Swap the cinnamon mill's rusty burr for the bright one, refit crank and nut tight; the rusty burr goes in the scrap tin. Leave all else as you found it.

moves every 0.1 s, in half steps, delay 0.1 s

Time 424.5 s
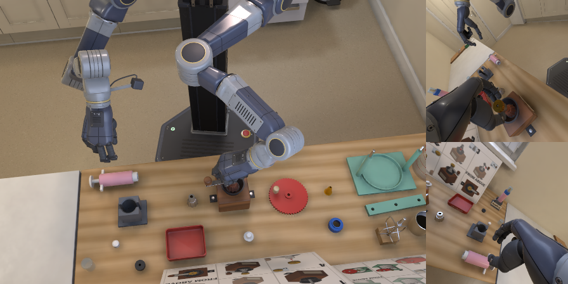C560 R430733384500600500498500400032t515523624i523570625m506570625r490540566l479539560e394736453 L511748372500600500596500472031t515477624i523430625m506430625r490460566l479461560e489685418

Re496502494 L502496502500606500500e537450469
L502496500500576500500e525470482
hold
L502500504500506500500
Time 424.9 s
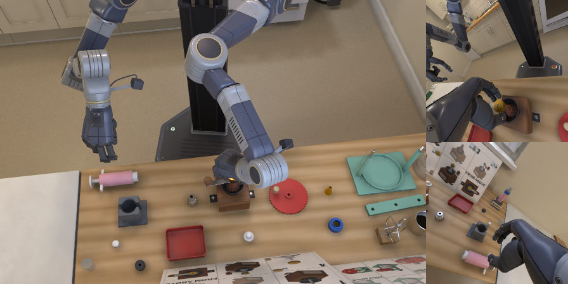C560 R430733384500600500498500400032t515523624i523570625m506570625r490540566l479539560e394736453 L511747371500600500568500426031t515477624i523430625m506430625r490460566l479461560e494677414

L502500504500500500500
hold
hold
hold
hold
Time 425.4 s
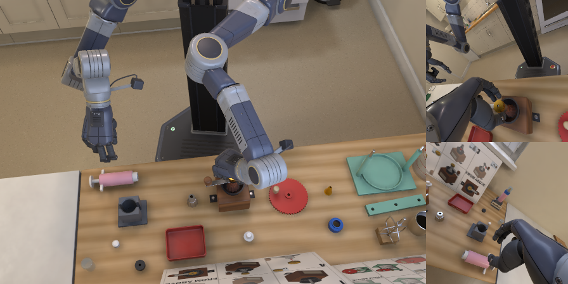C560 R430733384500600500498500400032t515523624i523570625m506570625r490540566l479539560e394736453 L511747372500600500568500426031t515477624i523430625m506430625r490460566l479461560e494678414

hold
Lt500495500i500505500m500505500e504492498
Lt500489500i500511500m500511500
L504498502t500489500i500511500m500511500e506492496
L502498502500492500500t500498499i500498500m500498500e511482493
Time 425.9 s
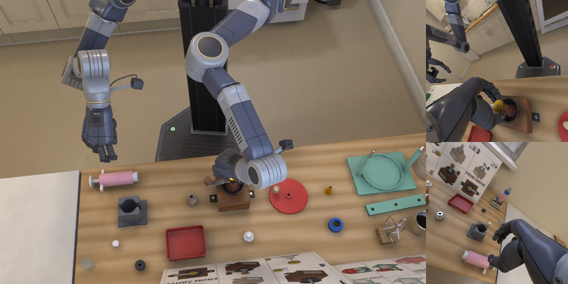C560 R430733384500600500498500400032t515523624i523570625m506570625r490540566l479539560e394736453 L511747372500600500568500426022t515473625i524436626m506436625r490460566l479461560e494676414

L502500502500454500500t501491497i499499499m500499498r500499498l500500498e510456499
L502500502500414500500t502485494i499502497m500503496r500500497l501500497
L502498504500396500500i499505498e487458517
L500498504500392500500t503485496i499508498m500508498r500500497l501499497
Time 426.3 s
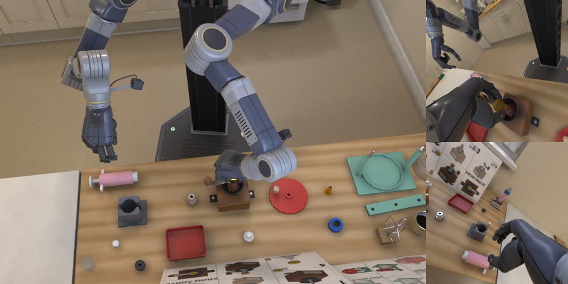C560 R430733384500600500498500400032t515523624i523570625m506570625r490540566l479539560e394736453 L511747371500600500593500463021t514470623i523435625m506434624r490460564l479461557e494667415

L498496504500392500500i499509498m500509498r500500497
L498496504498392500500l500500498
L500498502498392500500i499507498r500500497l500500498
L502498502500392500500l500500498e432506571
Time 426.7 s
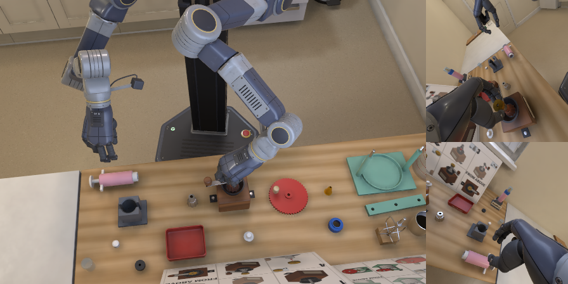C560 R430733384500600500498500400032t515523624i523570625m506570625r490540566l479539560e394736453 L511747372500600500590500543020t514471624i524436625m506435625r490460561l479460555e485661425

L502498504500394500500e421534588
L502498502498398498500r500499498l500499498e424550598
L502498502498408498500e436548599
L502498502498420500500e455534585
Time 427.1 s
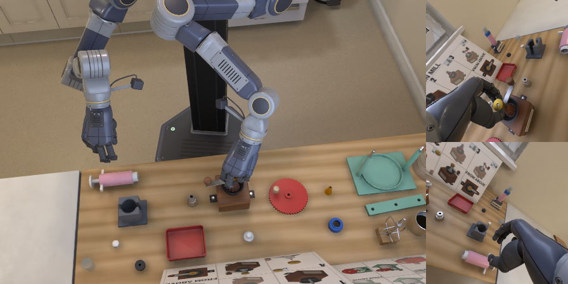C560 R430733384500600500498500400032t515523624i523570625m506570625r490540566l479539560e394736453 L511747372500600501525499597020t515470624i524435625m506435625r490459558l478459552e469669445

L502498502500428500500t503486496r500499499l500499499e468526572
L504498502500434498500e480516557
L502498502498438498500e486518545
L502498502498440498500i498509498r500499499
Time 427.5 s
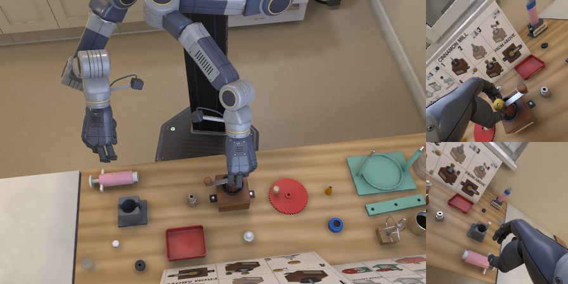C560 R430733384500600500498500400032t515523624i523570625m506570625r490540566l479539560e394736453 L511747372500600501479499598020t516470624i524435625m506435625r490458557l478458551e464673458

L502498502500442500500t501487496e492530525
L502498500500440500500t501489497i499508498m499506498r499499499
L502498502500438500500t501491498i499506498m500505498
L502498502500436500500t501490497i499506498m500505498
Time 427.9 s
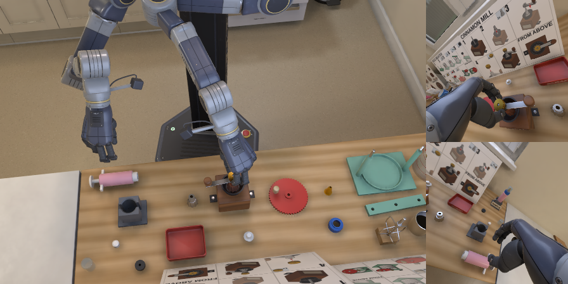C560 R430733384500600500498500400032t515523624i523570625m506570625r490540566l479539560e394736453 L511747372500600500438500579020t516470624i524435625m506435625r490458556l478458551e463682463

L504498502500424500500t501489497r500499500
L504498502500408500500t501487496i499508498m500506497
L504498502500400500500t501485496m500507498e519516431
L504498502500394500500i498508498
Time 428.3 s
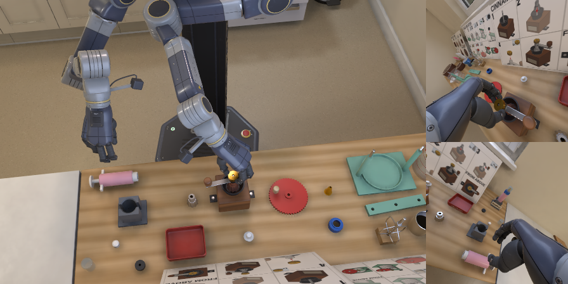C560 R430733384500600500498500400032t515523624i523570625m506570625r490540566l479539560e394736453 L511747372500600500404500528020t516471624i524435625m506436624r490457556l478458551e466690454

L504498502500392502500e540492397
L504500502500392502500
L504498502500420502500e542482423
L504498504500464502500
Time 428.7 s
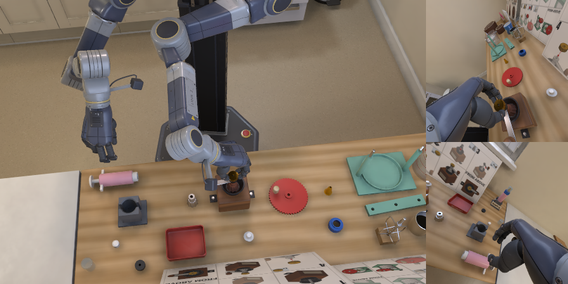C560 R430733384500600500498500400032t515523624i523570625m506570625r490540566l479539560e394736453 L511747371501600500413501452020t515471624i523436625m506437625r490457556l478458551e474688435

L504498504
hold
L502498502500500500500
hold
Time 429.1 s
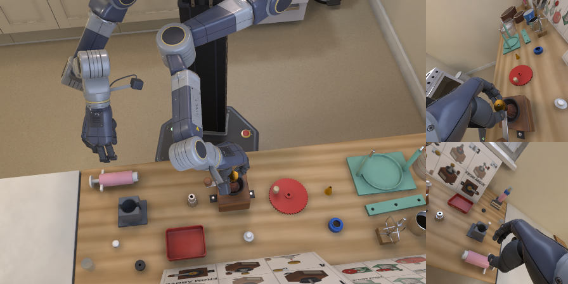C560 R430733384500600500498500400032t515523624i523570625m506570625r490540566l479539560e394736453 L511747371501600500417501444020t515472624i523436625m506437625r490457556l478458551e475688434

hold
L504498504
hold
Lt501490498i500503499m500503499
L504500504500500504500t500499500i500501500m500501500
Lt500501500i500498500m500498500
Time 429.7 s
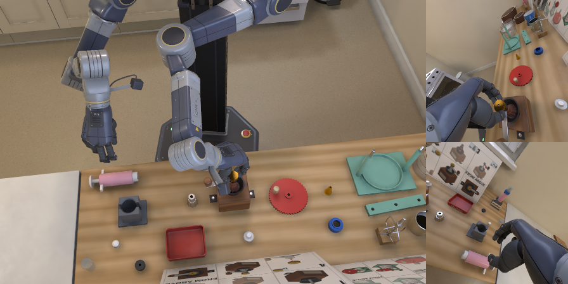C560 R430733384500600500498500400032t515523624i523570625m506570625r490540566l479539560e394736453 L511747372502600500417501444021t515473625i524436625m506437625r490457556l478458551e475688434

Lt500502500i500497500m500497500
L502500502500522502500t500502499i500495500m500495500
L502500500500564502500t500502499m500496500e470512554
L500500502500596502500t500502499m500497500
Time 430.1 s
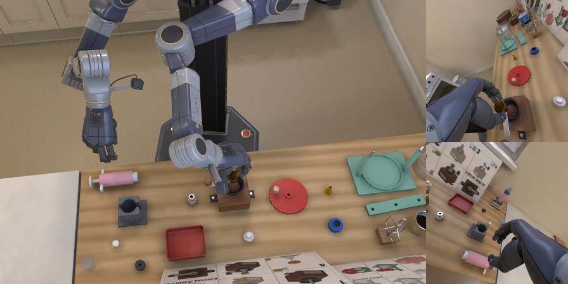C560 R430733384500600500498500400032t515523624i523570625m506570625r490540566l479539560e394736453 L511747371500600500407500464029t515477624i524432625m506432625r490457556l478458551e472689440

L500498504500608500500e461512593
L500498502500608500500i500499500m500499500r500502503l500501503
L500500500500604500500t500499500m500499500r500501503e476486574
L502500500498596500500r500502506l501502506e482462555
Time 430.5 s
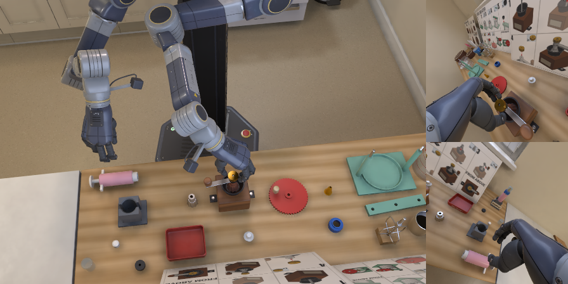C560 R430733385500600500498500400032t515523624i523570625m506570625r490540566l479539560e394736453 L511747372500600501409499542032t515478624i524431625m506430625r490458558l478459553e464689459

L502498500498580500500i500499500r500500504e490442525
L502498502498568500500r500500502l500500503e495444510
L502500504498564500500r500500502l500500502e498476500
Re498502496 L502500504500564500500r500500502e500502494
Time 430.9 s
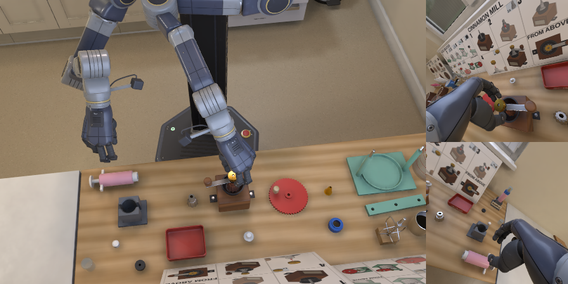C560 R430733384500600500498500400032t515523624i523570625m506570625r490540566l479539560e394736453 L511747372500600500446499584032t515477624i524430625m506430625r490459562l478460558e463680462

L502496502500564500500
L504498500498564500500r500500502l501500501
L504500502500568500500
L502500502500580500500r500501501
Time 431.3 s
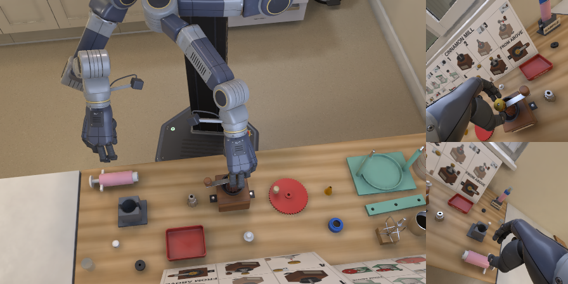C560 R430733384500600500498500400032t515523624i523570625m506570625r490540566l479539560e394736453 L511747372500600501501499600032t515477624i524430625m506430625r490459565l479461559e464681456

L500498500498590502500r500501501
L502498500500598502500e539530409
L502500500500606500500
L502500502500608502500e560524404
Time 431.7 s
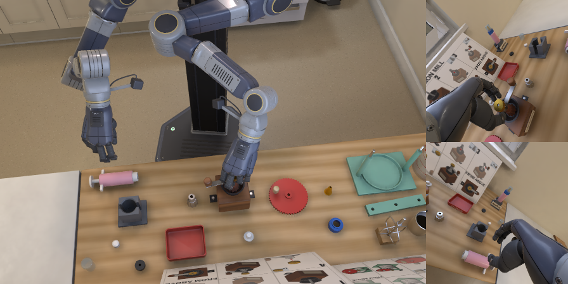C560 R430733384500600500498500400032t515523624i523570625m506570625r490540566l479539560e394736453 L511747371501600499562500578032t515477624i524430625m506430625r490460566l479461559e472688438

L504500504502608502500
L504500504502608500500e564516425
L504502504502608500500e557480434
L502500504502608500500e553448440
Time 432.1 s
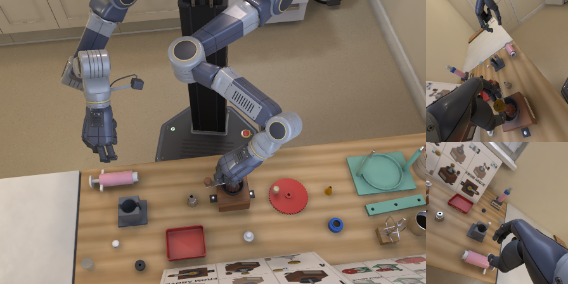C560 R430733384500600500498500400032t515523624i523570625m506570625r490540566l479539560e394736453 L511747372501600499600499507032t515477624i524430625m506430625r490460566l479461559e485689422

L502498504502608500500e546442453
L502496502502608500500e543448461
Re500498498 L502496500500600500500e536454473
L502496500500562500500
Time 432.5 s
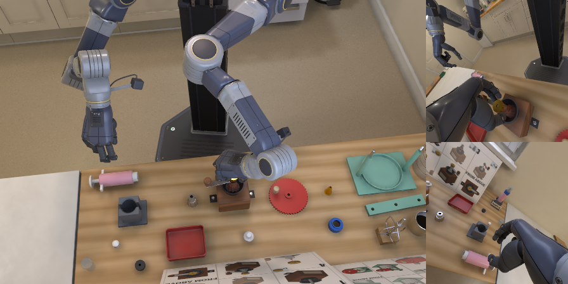C560 R430733384500600500498500400032t515523624i523570625m506570625r490540566l479539560e394736453 L511747372500600500574500433032t515477624i524430625m506430625r490460566l479461559e493678414

L502498502500520500500
L502500504
hold
Le506496494
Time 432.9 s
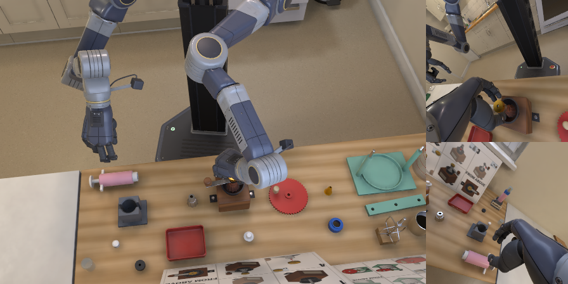C560 R430733384500600500498500400032t515523624i523570625m506570625r490540566l479539560e394736453 L511747372500600500568500426032t515477624i524430625m506430625r490460566l479461559e494677414

Le508484495
Le510476495
Li500501500m500501500e513476493
Lt500491500i500509500m500509500
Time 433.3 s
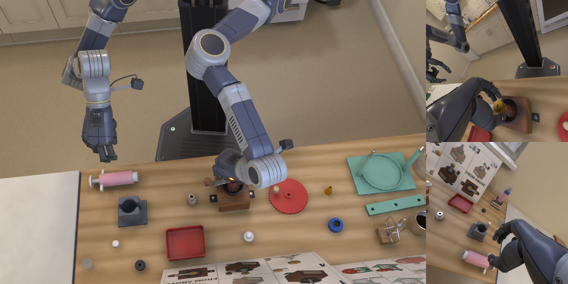C560 R430733384500600500498500400032t515523624i523570625m506570625r490540566l479539560e394736453 L511747372500600500568500427032t515477624i524430625m506430625r490460566l479461559e495673413

Lt500489500i500511500m500511500
Lt500490500i500507500m500506500
Lt500497499i499498500m500500499
L502500502500468500500t501490496i499500498m499503497r500500497l500500498
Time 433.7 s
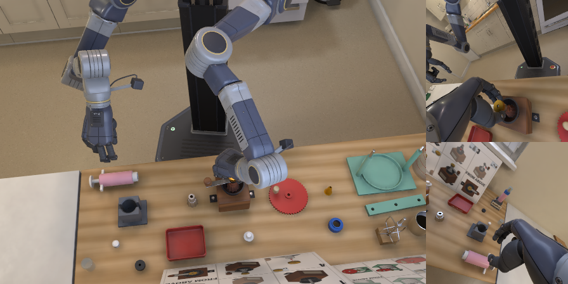C560 R430733384500600500498500400032t515523624i523570625m506570625r490540566l479539560e394736453 L511747372500600500568500427022t515473625i524436626m507435626r490460566l479461559e496672413

L500500502500422500500t502485494i499504497m499506496e498472506
L500500502498398502500t502489497i499504499m500505498r500500497l501500497
L498498502498394502500t501490498i499505499m500507498r500500497
L498498502500394500500t500489497i499506499l501499498
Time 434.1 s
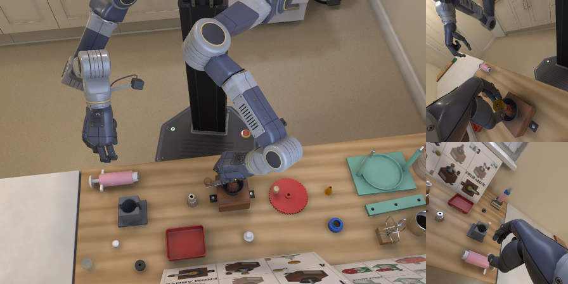C560 R430733384500600500498500400032t515523624i523570625m506570625r490540566l479539560e394736453 L511747372500600500599500487021t516471624i523436625m506435625r490460562l479461556e492666416

L500498502500394500500t500486496i499507498m500508497r500500497l500500498e463468539
L502498500500394500500t501484495m500508497l500500498
L502500502500392500500t501485496r500499497l500500498e437498567
L502500502500392498500l500499498e419532588
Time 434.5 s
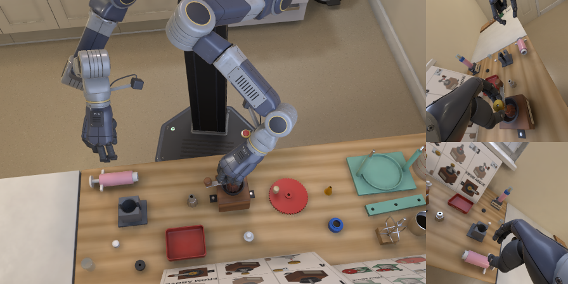C560 R430733384500600500498500400032t515523624i523570625m506570625r490540566l479539560e394736453 L511747372499600500576500565020t515471624i523437625m507435625r490460559l479460554e482661428

R502498502 L502498502500394498500r500499498l500499498e420544600
L504498502498404498500e438542596
L504500502498418500500m499509497r500499498l500499499e458532581
L506500502500426500500e466532574
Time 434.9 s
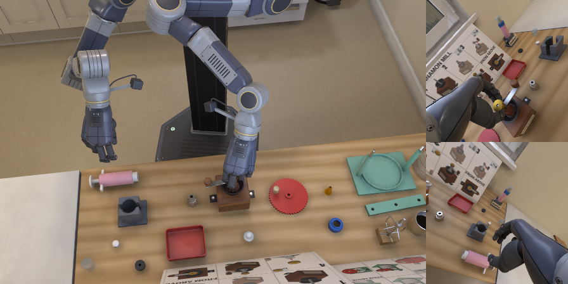C560 R430733384500600500498500400032t515523624i523570625m506570625r490540566l479539560e394736453 L510747372499600500513500599020t515471624i523436625m507434625r490459557l478459552e467669448

L506500502502432498500e477530558
L504500502500438498500r499499499e484520547
L504500502500442498500e489528537
L504500502500444500500e492542529
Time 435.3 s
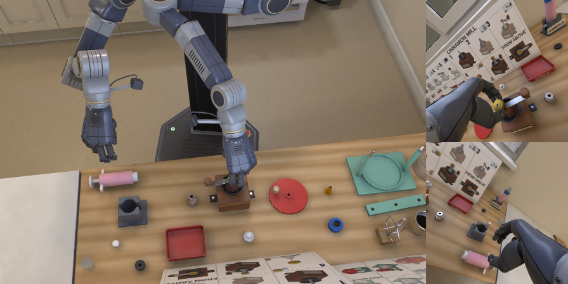C560 R430733384500600500498500400032t515523624i523570625m506570625r490540566l479539560e394736453 L510747371500600500465500594020t516471624i523436625m506435625r490458556l478458551e464675460

L504500502502440500500t499488497r500499500l500500499
L504500502502436500500t499486496
L506500504500436500500t499489497i499506499m500508497
L504500504500426500500t499487496
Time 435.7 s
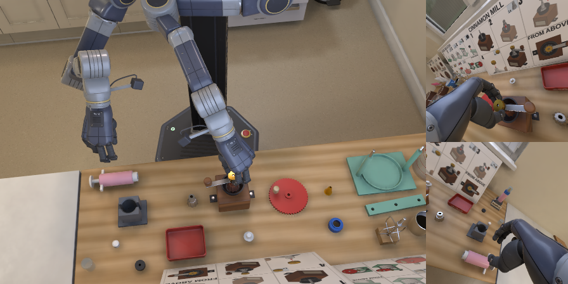C560 R430733384500600500498500400032t515523624i523570625m506570625r490540566l479539560e394736453 L510747371500600500427500568020t516471624i524436625m506435625r490457556l478458551e463686463

L504500504502412500500t499486496i499507498m500509497
L506500504502402500500e519518433
L504500504500394500500
L504500504500392502500e536488402
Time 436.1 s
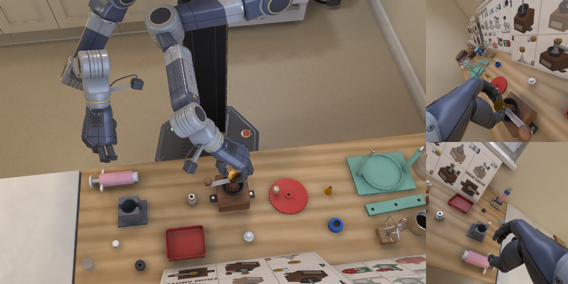C560 R430733384500600500498500400032t515523624i523570625m506570625r490540566l479539560e394736453 L511747371501600499400501502020t515471624i524436625m506436625r490457556l478458550e467691450

L504500504500392502500
L504498504502412502500
L502498504502456502500
L502500506500488504500
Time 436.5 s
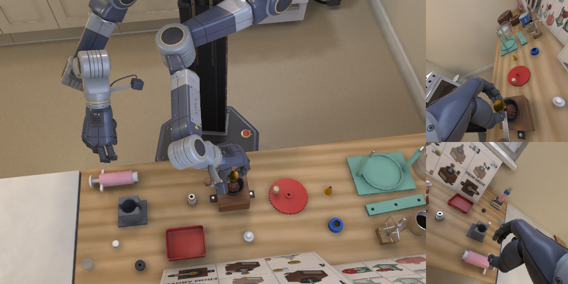C560 R430733384500600500498500400032t515523624i523570625m506570625r490540566l479539560e394736453 L511747371502600500417501445020t514472624i524437625m506436625r490457556l478458550e475689434

Lt501484495i499505499
hold
L502498502500500500500
hold
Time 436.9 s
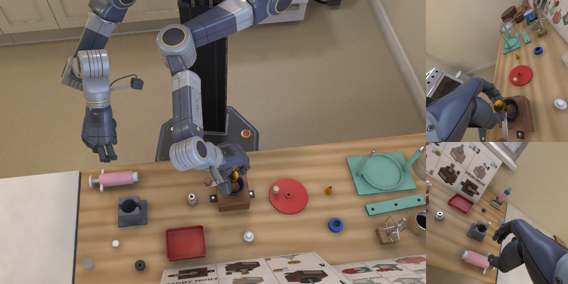C560 R430733384500600500498500400032t515523624i523570625m506570625r490540566l479539560e394736453 L511747371502600500417501444020t515473624i524437625m506437625r490457556l478458550e475689434

hold
hold
L502498502500500500500
hold
hold
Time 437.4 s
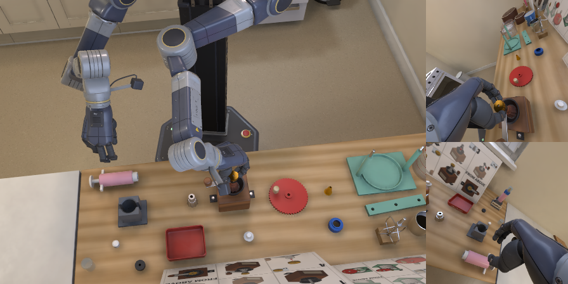C560 R430733384500600500498500400032t515523624i523570625m506570625r490540566l479539560e394736453 L511747371503600500417502444021t515473624i523437625m506437625r490457556l478458550e475689434

hold
L502500504500502504500t500487497i500503499m500505498
L502500504500502506500t500496499i500501499m500502499
Lt500501500i500499500m500499500
L500500504500508504500t500502500i500498500m500498500
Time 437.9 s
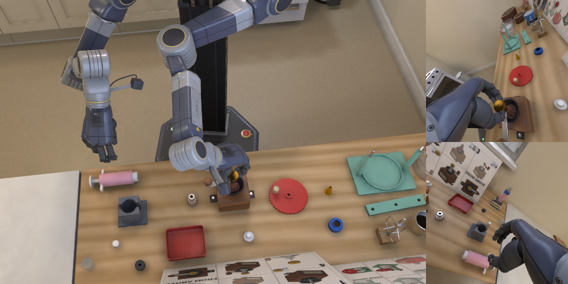C560 R430733384500600500498500400032t515523624i523570625m506570625r490540566l479539560e394736453 L511747371502600500417501444023t515474624i524437625m506436625r490457556l478458550e475689434

L500500504500546504500t500502500i500496500m500496500
L500500502500588502500t500503500i500496500m500496500e460516577
L500498502500606500500
L500498502500608500500t500501500i500497500m500497500r500502502l501501502e467512592
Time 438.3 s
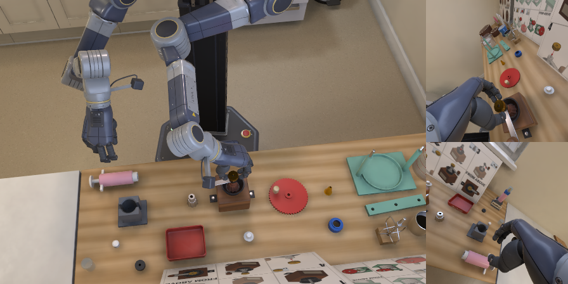C560 R430733384500600500498500400032t515523624i523570625m506570625r490540566l479539560e394736453 L511747372500600500400500496030t515477624i524432625m506432625r490457556l478458550e468692449

L500498500500606500500r500503504l500501503e473496582
L502500500498604500500t500499500r500502507l501502506e479474567
L502500500498590500500l500501504e485452539
L502498502498572500500r500500503
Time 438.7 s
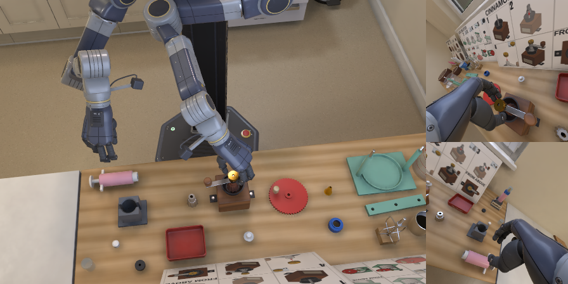C560 R430733384500600500498500400032t515523624i523570625m506570625r490540566l479539560e394736453 L511747372500600501425499566032t515477624i524430625m506430625r490460562l478461556e463687462

L500498502498564500500r500500502l500500502
Re500498500 L502500502498564500500r500500502e501470492
L504500502500562500500r500500502l501500502
Re500500500 L504498502500562500500r500500502l501500502e506498474
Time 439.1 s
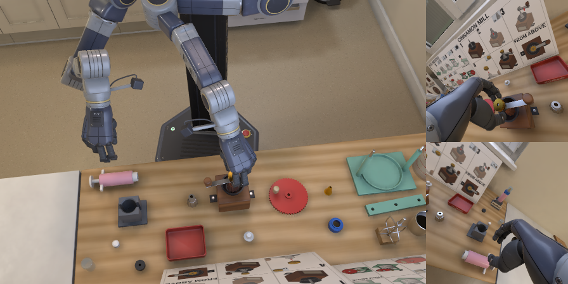C560 R430733384500600500498500400032t515523624i523570625m506570625r490540566l479539560e394736453 L511747372500600501464499593031t515477624i524430625m506430625r490460565l478461558e463679461

L504498502500564500500
L502498500498574500500
L502498500498584502500e521528433
L502500502500594502500
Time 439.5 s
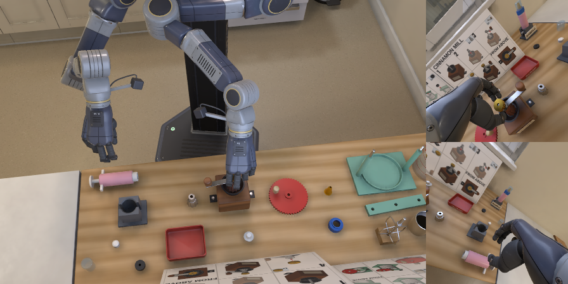C560 R430733384500600500498500400032t515523624i523570625m506570625r490540566l479539560e394736453 L511747372500600500528500596031t515477624i524430625m506430625r490460566l479461559e466684451

L502500500500604500500e548526401
L502500500500608500500
L502498502500610502500e563524409
L504500504502610502500e565518419
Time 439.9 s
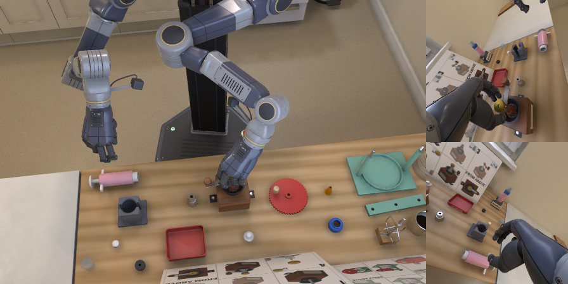C560 R430733384500600500498500400032t515523624i523570625m506570625r490540566l479539560e394736453 L511747371501600499584500554031t515477624i524430625m506430625r490460566l479461559e477690431

L504500506502608500500e560494430
L504502506502608500500e555462438
L502498504502608500500e548444450
L502496502502608500500e545444457
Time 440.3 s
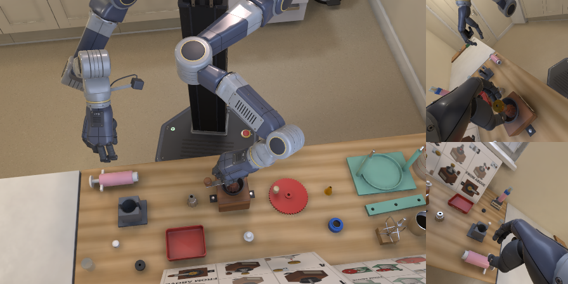C560 R430733384500600500498500400032t515523624i523570625m506570625r490540566l479539560e394736453 L511747372500600500597500474031t515477624i524430625m506430625r490460566l479461559e489683418

Re500500500 L502498502500606500500e541450467
L502498500500578500500e528470480
L500496500500534500500
hold
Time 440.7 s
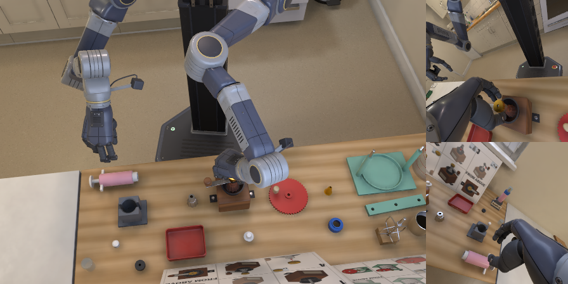C560 R430733384500600500498500400032t515523624i523570625m506570625r490540566l479539560e394736453 L511747371500600500568500426031t515477624i524430625m506430625r490460566l479461559e494676414

L502500504500500500500
hold
Li500499500
Lt500491500i500508500m500509500
Lt500488500i500510500m500512500e506492496
